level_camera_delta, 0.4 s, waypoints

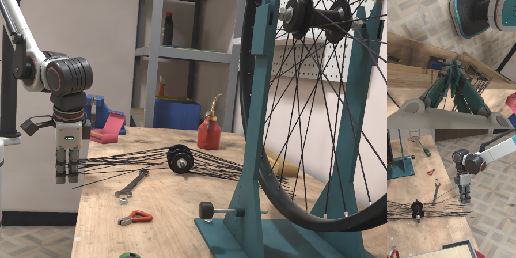R -272 280 936, -9 93 36, -34 -37 87, 5. Camera 275, 1 15 99, 100 -10 0

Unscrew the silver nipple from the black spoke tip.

R498499506421517477495
